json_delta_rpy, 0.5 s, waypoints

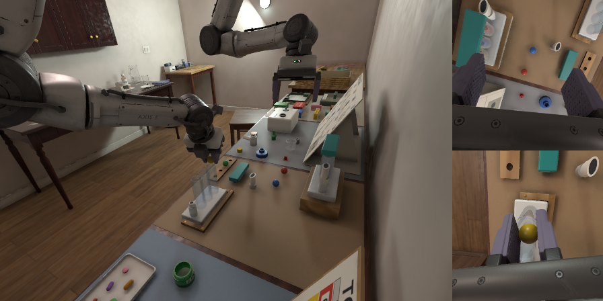R -44 -28 150, -10 41 -91, 97 25 0, 23. L 150 128 298, 8 -46 -88, -99 -17 0, 94. Base. Camera 295 -486 470, -47 75 -47, 87 49 -8

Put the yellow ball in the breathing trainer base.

{"right": {"position": {"x": -4.7, "y": -0.4, "z": -9.0}, "rotation": {"roll": 0.0, "pitch": 0.1, "yaw": 0.4}, "grip": 0.48}, "left": {"position": {"x": 0.6, "y": 0.3, "z": -0.1}, "rotation": {"roll": 0.0, "pitch": -0.1, "yaw": 0.0}, "grip": 0.57}, "base": {"forward": -0.1, "left": -0.1, "turn_left": 0.0}}
